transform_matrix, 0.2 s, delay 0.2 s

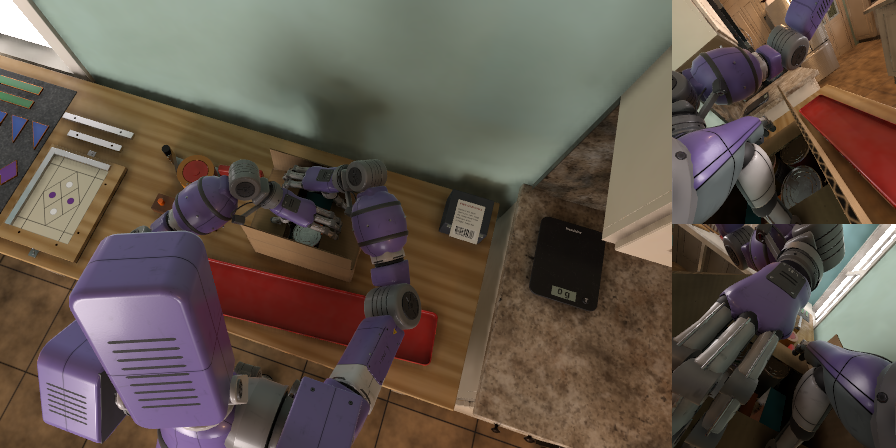R 554 2 155, 0 9 -100, 4 100 9, 96, tips 16 -37 106, 21 130 107, 4 130 108, -13 131 104. L 460 -5 163, 1 -16 -99, -3 99 -16, 96, tips 15 37 106, 21 -130 107, 4 -130 108, -13 -131 104. Base. Camera 132 -187 1219, 33 10 -94, 31 -95 1
right matrix: -0.999 0.036 0.004 0.554 0.036 0.996 0.086 0.002 -0.001 0.086 -0.996 0.155; gripper: 0.096; thumb: 0.016 -0.037 0.106; index: 0.021 0.130 0.107; middle: 0.004 0.130 0.108; ring: -0.013 0.131 0.104
left matrix: -1.000 -0.030 0.007 0.460 -0.030 0.987 -0.159 -0.005 -0.002 -0.159 -0.987 0.163; gripper: 0.096; thumb: 0.015 0.037 0.106; index: 0.021 -0.130 0.107; middle: 0.004 -0.130 0.108; ring: -0.013 -0.131 0.104
base: 0.000 0.000 0.000

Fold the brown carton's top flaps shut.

right matrix: -0.999 0.035 -0.001 0.553 0.035 0.999 0.003 -0.001 0.001 0.003 -1.000 0.127; thumb: 0.016 -0.036 0.107; index: 0.021 0.129 0.107
left matrix: -0.999 -0.033 0.002 0.462 -0.033 0.990 -0.137 -0.005 0.002 -0.137 -0.991 0.139; thumb: 0.013 0.036 0.107; index: 0.022 -0.130 0.107; ring: -0.013 -0.130 0.105
